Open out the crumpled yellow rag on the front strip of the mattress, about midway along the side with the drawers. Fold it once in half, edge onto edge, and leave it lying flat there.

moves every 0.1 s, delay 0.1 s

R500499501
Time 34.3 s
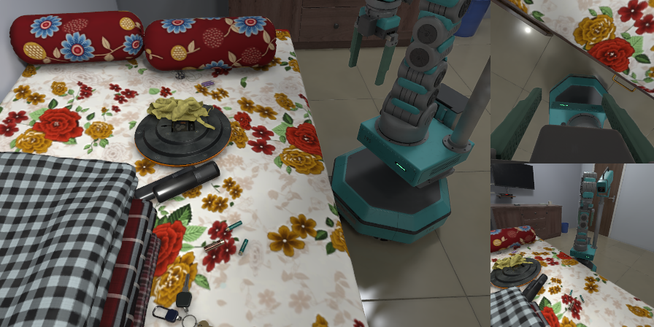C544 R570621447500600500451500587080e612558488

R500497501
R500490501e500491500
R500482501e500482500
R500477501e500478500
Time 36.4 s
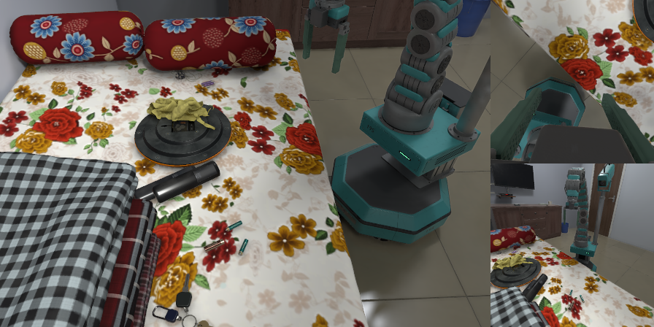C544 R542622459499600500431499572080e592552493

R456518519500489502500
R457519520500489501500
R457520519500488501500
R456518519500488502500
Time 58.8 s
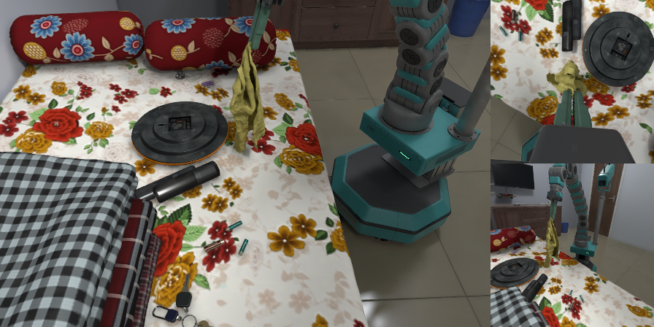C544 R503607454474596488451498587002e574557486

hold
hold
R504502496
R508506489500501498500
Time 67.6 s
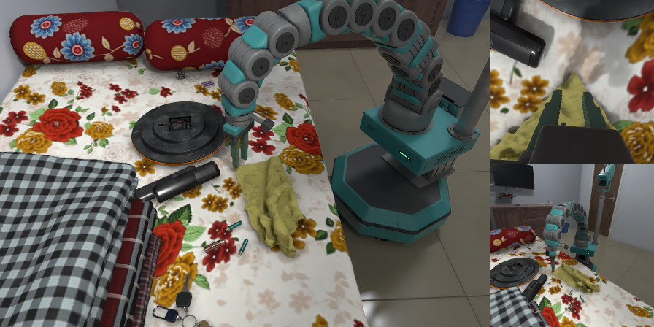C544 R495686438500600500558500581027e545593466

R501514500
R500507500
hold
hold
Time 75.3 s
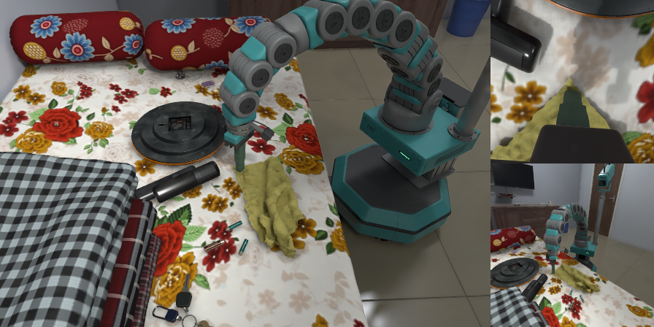C544 R495691438500600500558501581000e544595466

R506496497
R505499497
R503502499
R501504500
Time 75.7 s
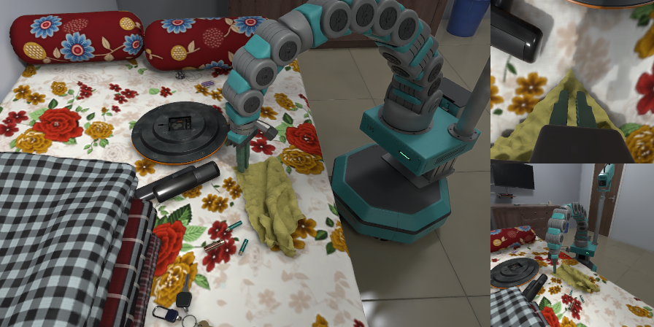C544 R497690436499600500558501581014e546594465

R501506501
R501507501
R500504501
hold
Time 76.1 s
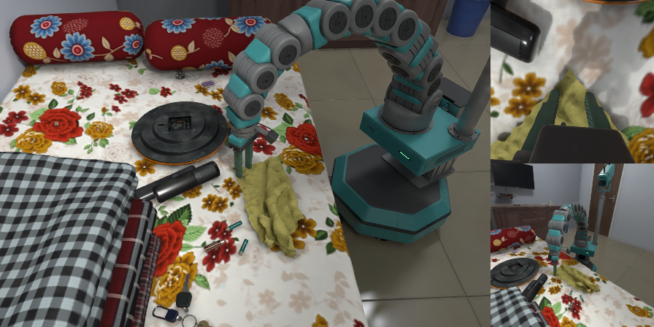C544 R498692436499600500558501581033e545595465

R501502501
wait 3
R501502501500500500490
R501502501500500500490
R501502501500500500490
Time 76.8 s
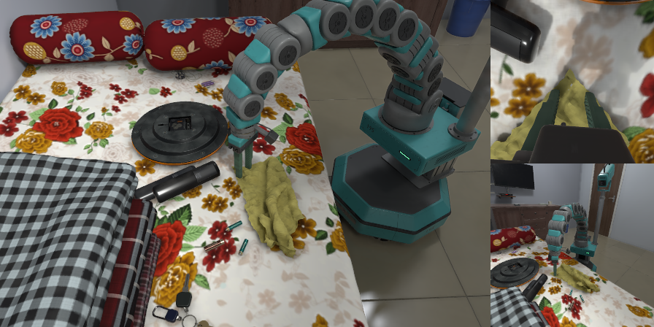C544 R498692436499600500558500581033e545595465

R501503501500500500490
R501502501500500500503
hold
R500502501500500500496
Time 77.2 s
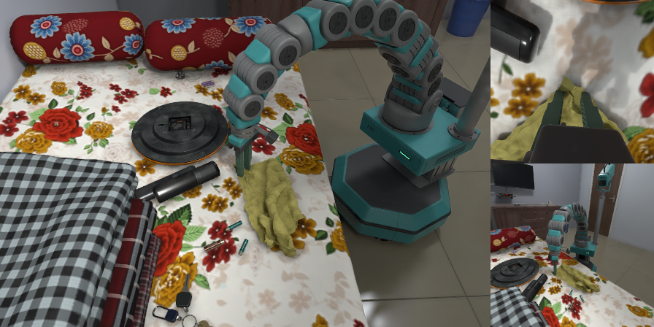C544 R498692436499600500558500581023e545595464

R501502501500500500490
R501502501500499500490
hold
R501502501500500500504
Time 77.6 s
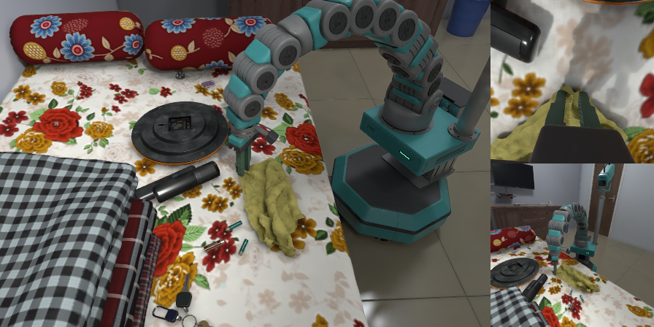C544 R498692436499600500558500582016e545595464

hold
R501502501500500500495
R501502501500500500490
R501502501500500500490
R501502501500500499490
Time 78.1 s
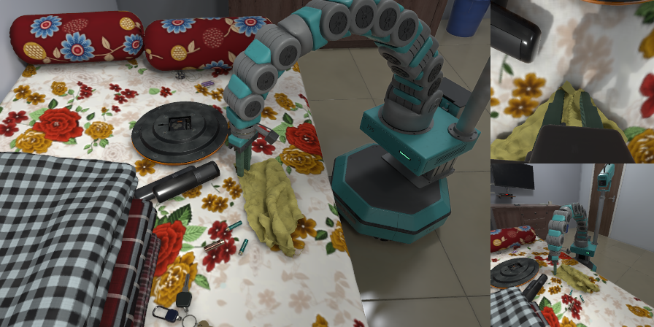C544 R498692436499600500558500581020e545595464

hold
R501502501500500500500
R501502501500500500497
hold
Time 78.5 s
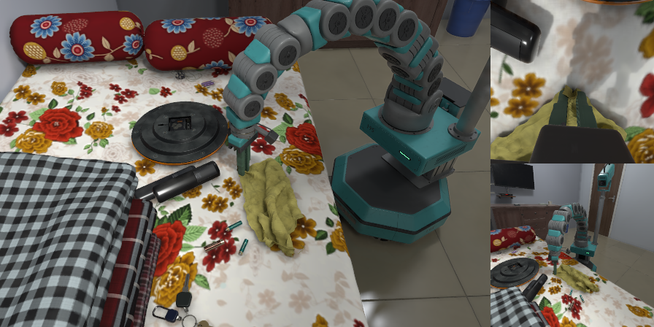C544 R498692436499600500558500581011e545595464

R500503501500500500497
hold
hold
R501503501500500500503
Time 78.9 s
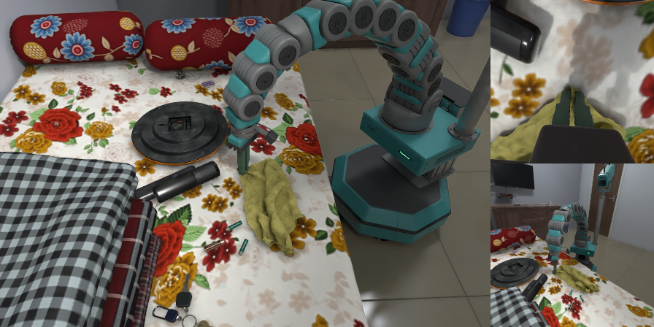C544 R498692436499600500558500581005e545595464

R501502501500500500495
hold
R501503501
hold
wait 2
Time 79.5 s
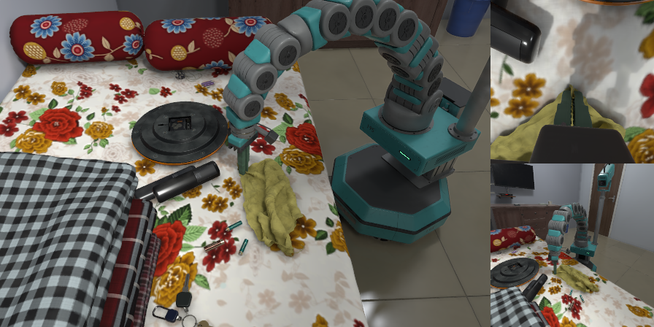C544 R498692436499600500558500581003e545595464

R501502501
hold
hold
R501503501
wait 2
R502495499
R505488497
R509475494
R512463492499500501500
R514454490
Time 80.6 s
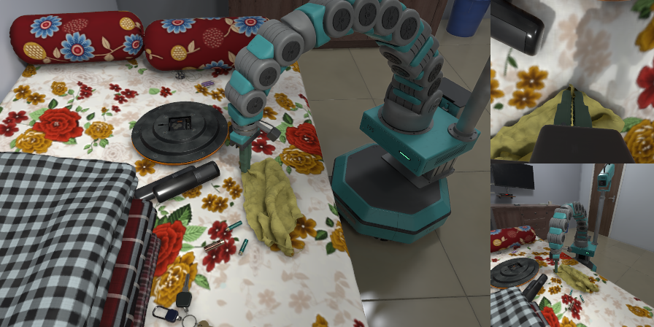C544 R499687435499600500558500581003e548592464

R516451489499500500500
R515450488499500500500
R515450488499500500500
R515450488499500501500
